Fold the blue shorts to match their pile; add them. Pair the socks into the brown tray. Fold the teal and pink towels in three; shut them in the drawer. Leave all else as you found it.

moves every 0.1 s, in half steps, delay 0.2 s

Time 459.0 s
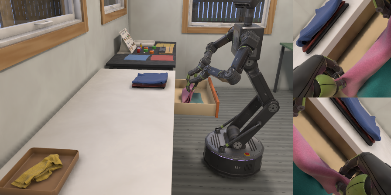C522 R600690798492599506401493488003t518544621i522564626m504561627r487555622l473556609e655627869 L593689746490599495591507460003t515445622i521427625m503428625r487433622l472432609e642632666

R524516497500500498500e506506499 L526516498
R522516499 L522516497500500498500
R520516499500500498500 L518516498
R518518498 L518516498
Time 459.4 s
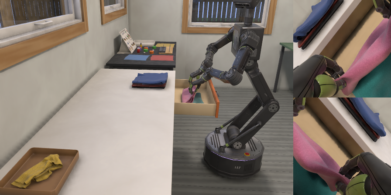C522 R605694797494600506401494488003t518544621i522564626m504561627r487555622l473556609e657628869 L598693746492599494591505460003t515445622i521427625m503428625r487433622l472432609e645633665

R516518498 L518516498
R516516498 L516516498500500498500
R516516498500500498500 L518518498
R516516496 L518516498
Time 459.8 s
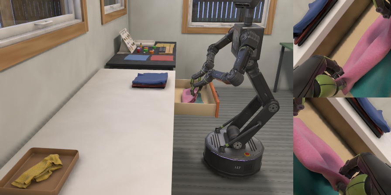C522 R609698797495600506401495488003t518544621i522564626m504560627r487555622l473556609e659630869 L602697745492600494592505460003t515446622i521427625m503428625r487433622l472432609e648635665

R516514496 L516514498
R512508499 L510508500
L504502499
hold
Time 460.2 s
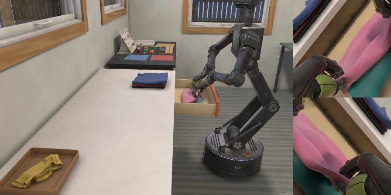C522 R612702796496600506401496488003t518544621i522564626m504560626r487555622l473556609e661632868 L605701745493600494592504460003t515446622i521427625m503428625r487433622l472432609e650636665

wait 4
R502498502 L500496502
hold
hold
hold
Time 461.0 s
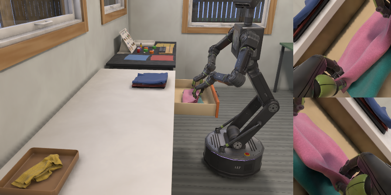C522 R613702797496600506401496488003t518544621i522564626m504560626r487555622l473556609e661632868 L606701745493600494592504460003t515446622i521427625m503428625r487433622l472432609e650636665

R502500500 L504500501500500498500
R506504501500502498500 L506504501
R508506500 L508508500
R508506500500500498500 L508508500502500498500
R508508500 L508506500
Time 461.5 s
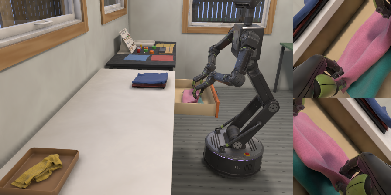C522 R613703797496600506401497489003t518544621i522564626m504560626r487555622l473556609e662633868 L606702745494600494592503460003t515446622i521427625m503428625r487433622l472432609e650636665

R508508500502500498500 L508506498500498498500
R508506500 L508508498
R508506498500500498500 L508508500500500498500
R508508498 L508508500
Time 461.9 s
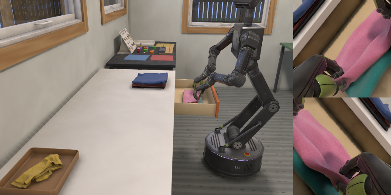C522 R615705797498600506401499489003t518544621i522564626m504560626r487555622l473556609e662633868 L608703745495600494592502460003t515446622i521427625m503428625r487433622l472432609e651637665

R506508501500500498500 L508506500500500498500
R506506501 L508506500500500498500
R506504501 L508504500500500498500
hold
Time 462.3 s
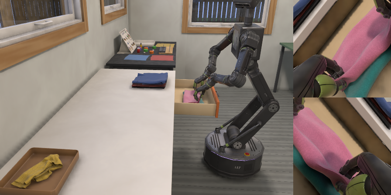C522 R616707797499600506401500489003t518544621i522564626m504560626r487555622l473556609e663634867 L609706745497600494592501460003t515446622i521427625m503428625r487433622l472432609e652638666

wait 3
Rt502524487i498480492m501488494 Lt504474485i500519496m501511497
R504496499t500508496i499491497m500497497r500508501l498508501 L502496500t502493495i500511498m501505498r500495500l500495501
Rt498483503i500507500m500512499r500519501l497519501 L504494499t500524503i500499500m501496500r500489500l500488500
R504496499t498469503i500516500m500515499r500523500l499522500 Lt500536503i500492500m500491500r500489500l501486500
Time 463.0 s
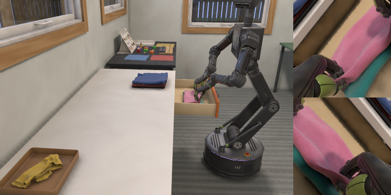C522 R617707797500600506401500489003t517544621i521564626m504560626r487556622l473557609e663634867 L610706745498600494592500460003t515446622i521427625m504428625r487433622l472431609e652638666

R504496499t498467503i500518500m500516500l501516499 L504496499t500534501i500490500m500489500r500490500
R504496499t499481501i500511500m500512500r500509499l502510499 Lt500524499m500494500
Rt500494500i500503500m500506500 L502496500t500511499i500498500
R504496499t500501500 L504496499t500504500
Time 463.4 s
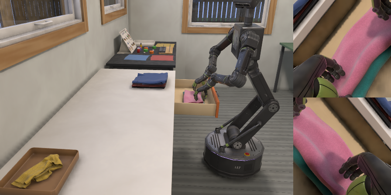C522 R617707796500600506401500489050t515514625i521581626m504577626r487579622l472580610e663634867 L610706745498600494592500460047t516481625i521420625m504419625r487420622l473417610e652638665

R504494499 L504494499
hold
R502496500 L502496502
R504496499 L504496501
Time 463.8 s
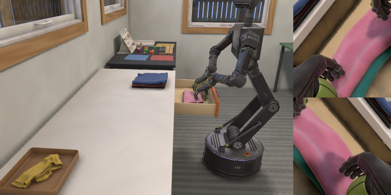C522 R618706796500600506401500489054t515512625i521581626m504581625r487582622l473584610e663634867 L611705744498600494592500460055t515488624i521419625m504418625r487418622l473416610e652638665

hold
hold
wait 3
R502482502e493490506 L502482500e491492496
R502464502498500500500e490484510 L502464500500502502500
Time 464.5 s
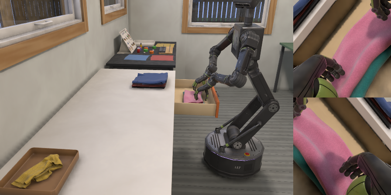C522 R618706796500600506401500489054t515513625i521581626m504581625r487582622l473584610e663634868 L611705745498600494592500460055t515488624i521419625m504418625r487418622l473416610e652638665

R500458502 L500458498
R500460502 L502460500
R500460500 L502460500498500500500
R500458500 L500458500
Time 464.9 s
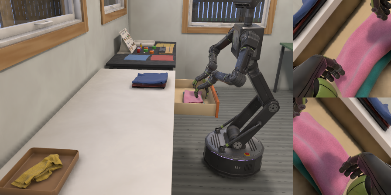C522 R618700796499600505401500489054t515513625i521581626m504581625r487582622l473584610e662632870 L611699744497600494591501460055t515488624i521419625m504418625r487418622l473416610e651635663

R497448503 L496448499
R493438506 L491440498
R491434506e482470512 L489434498
R491436504e480470511 L487434499
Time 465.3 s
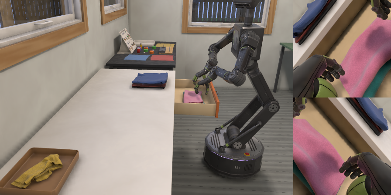C522 R617691797499600505401500489054t515513625i521581626m504581625r487582622l473584610e661629871 L611690744497600493592501460055t515488624i521419625m504418625r487418622l473416610e649633662

R489434505e482472510 L487434499
R489434505e482474510 L489434498
R485430507e479470509 L485430499
R479428509e479468509 L477428499
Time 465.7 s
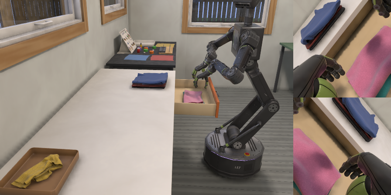C522 R615677798500600505401500489054t515513625i521581626m504581625r487582622l473584610e657623874 L608675744497600494592501460055t515488624i521419625m504418625r487418622l473416610e644629661

R477426507e477464507 L473428500
R477426507 L473428500
R476426510 L475426499e463468506
R477432509 L477430499
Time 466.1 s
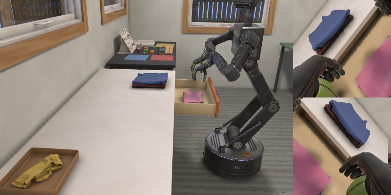C522 R610662800499600505401500489054t515513625i521581626m504581625r487582622l473584610e653616876 L603660744497600494591501460055t515488624i521419625m504418625r487418622l473416610e638624661

R489456505 L487456499
R498484500 L498484500
hold
hold
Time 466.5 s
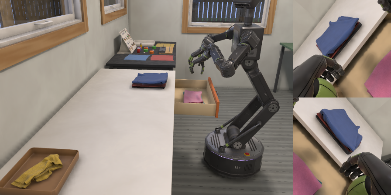C522 R606649801500600505401500489054t515513625i521581626m504581625r487582622l473584610e649609876 L598647743497600494591500460055t515488624i521419625m504418625r487418622l473416610e632618663

R519528504498496509500t500506500i500494500m500494500r500494500l500495500
R538556506495494515500t500512500i500488500m500488500r500488500l500489500
R551564507496492517500t500512500i500488500m500488500r500488500l500490500
R551564507496492519500t500512500i500486500m500487500r500487500l500490500e565528522
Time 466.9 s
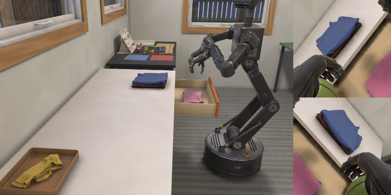C522 R607651801497600504401498488051t515514625i521580626m504580625r487580622l473582610e651611877 L598647743497600494591500460055t515488624i521419625m504418625r487418622l473416610e632618663

R546564506496492519500t500511500i500486500m500487500r500487500l500489500e564524520
R548562503496492517500t500511500i500493500m500494500r500494500l500488500e566524518
R556550504497490515500t500504499i500495499m500495499r500495499l500494500e563516516
R564536502497490513500t500502499i500496499l500496500e559508517
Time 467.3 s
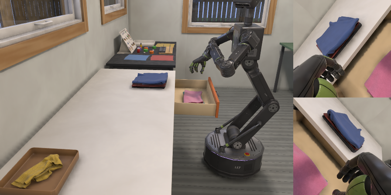C522 R616665803483599500403484482018t515529625i521562626m504563626r487563622l473568610e665617883 L598647743497600494591500460055t515488624i521419625m504418625r487418622l473416610e632618663

R568528501496490511500t501508497i500493498m500496499e557504516
R568528501496490509500t500504499i500498499m500499500r500499500e555500514
R566526501496492509500t501511497i500496498m500498499e552498513
R566526501496492511500t501516494i499493497m500496498e549498509
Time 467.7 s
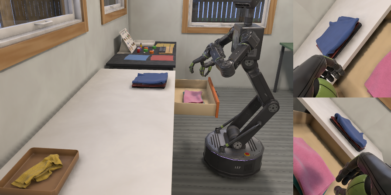C522 R629674803474596496407474476005t515536624i521555625m504558625r487558621l472560610e678620886 L598647743497600494591500460055t515488624i521419625m504418625r487418622l473416610e632618663

R566520499497492513500e545500506
R563512496495494513500t499492503i500504502m500502502
R560510494495496513500 L502498500
R562510494495494513500
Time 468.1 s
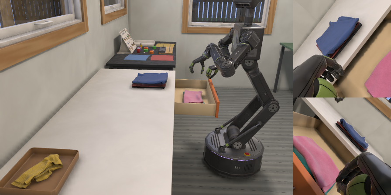C522 R643679803467594491411465471000t515545621i520554624m504554623r487558621l473560610e689620888 L598647743497600493591500460055t515488624i521419625m504418625r487418622l473416610e632618663

R562510494497494513500m500501500
R556512493497496513500
R532526495493498516500
R507540496492498518500
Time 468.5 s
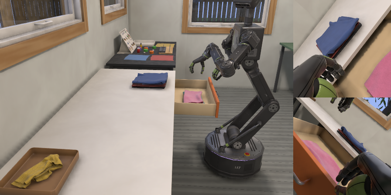C522 R657682802458590486416456469006t514536624i521557626m504557626r487558621l473560610e697621888 L598647743497600493591500460055t515488624i521419625m504418625r487418622l473416610e632618663

R495546495492498518500e489532478
R493546495492500518500
R495546497492500518500
R497544497492500518500
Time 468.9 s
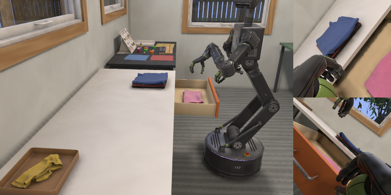C522 R660689801447582481423443471006t515536625i521557626m504557625r487558621l473560610e698626884 L598647743497600493591500460055t515488624i521419625m504418625r487418622l473416610e632618663

R499526496
hold
R500500500500500500500
hold
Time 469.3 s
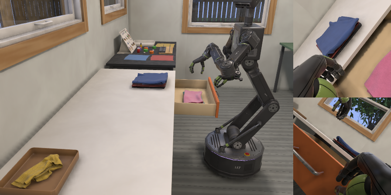C522 R659697800437574476430433474006t515536625i521557626m504557625r487558621l473560610e698633879 L598647743497600493591500460055t515488624i521419625m504418625r487418622l473416610e632618663

R500498500
R500498500
R494500501
R488500501500500502500
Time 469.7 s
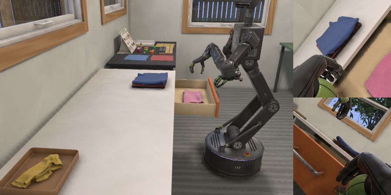C522 R659698800437574476431433474006t515536625i521557626m504557625r487558621l473560610e698633879 L598647743497600493591500460055t515488624i521419625m504418625r487418622l473416610e632618663

R486500501
R486500501500502502500
R484500502500502502500
R484500502
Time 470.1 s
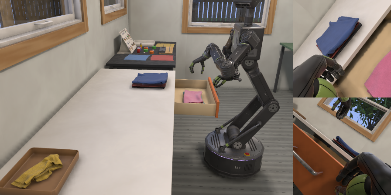C522 R656698800437574476431432474006t515536625i521557626m504557625r487558621l473560610e697633879 L598647743497600493591500460055t515488624i521419625m504418625r487418622l473416610e632618663

R482500502498502502500
R480502502499502504500r500502501
R476502501
R470500503500504502500r500503501
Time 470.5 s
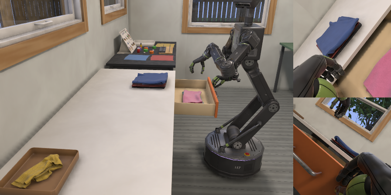C522 R653698800435572477432431476006t515536625i521557626m504557625r488556621l473560610e696634878 L599647743497600493591501460055t515488624i521419625m504418625r487418622l473416610e632618663

R466500504498504502500
R466500504498504502500r499504502
R466500504500504502500
R466500504500504502500
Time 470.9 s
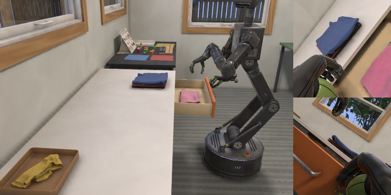C522 R647698801433571478433429478006t515536625i521557626m504557625r488556621l473560610e694635877 L598647743497600493591500460055t515488624i521419625m504418625r487418622l473416610e632618663

R464500504498504502500r499503501e481504496
R466500506498504502500
R466500506499504504500
R466500506499506504500
